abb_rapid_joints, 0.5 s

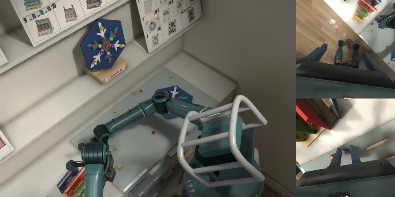R joints 69 29 -83 74 73 -67 -1, 573 -123 35, 18 18 -97, 73 -68 1, 27. L joints 112 32 -77 99 -67 110 -107, 401 115 388, 0 0 -100, 0 -100 0, 110. Torso joints 365. Base. Camera 139 481 1354, 18 -61 -77, -96 -27 -1
T_ROB_R: MoveAbsJ [69.4,28.7,-83.3,74.4,73.4,-66.9,-1.4], vmax, fine, tool0;
T_ROB_R: g_MoveTo 27.1;
T_ROB_L: MoveAbsJ [111.8,32.0,-77.3,98.8,-66.7,110.0,-106.8], vmax, fine, tool0;
T_ROB_L: g_MoveTo 110.0;
Set_torso [365.4];
Set_base [0.0,0.0,0.0];

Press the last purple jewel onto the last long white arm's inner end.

T_ROB_R: MoveAbsJ [68.2,28.3,-83.5,73.3,72.8,-65.6,-1.8], vmax, fine, tool0;
